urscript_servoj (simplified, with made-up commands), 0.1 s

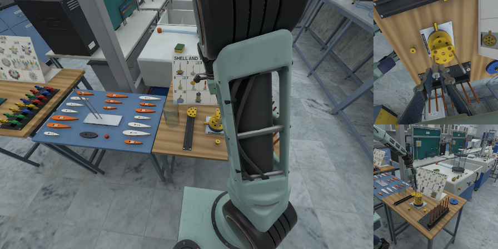R joints -42 27 -33 107 -7 55 -75, 476 29 206, 0 -34 -94, 100 1 0, 17. Torso joints 378. Base. Camera -8 143 704, 58 7 -81, 12 -99 0
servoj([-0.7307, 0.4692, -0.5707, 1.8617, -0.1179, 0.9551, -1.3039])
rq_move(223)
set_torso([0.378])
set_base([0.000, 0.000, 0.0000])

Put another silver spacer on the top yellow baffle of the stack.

servoj([-0.7310, 0.5259, -0.5741, 1.8933, -0.0847, 0.8714, -1.3090])
rq_move(239)
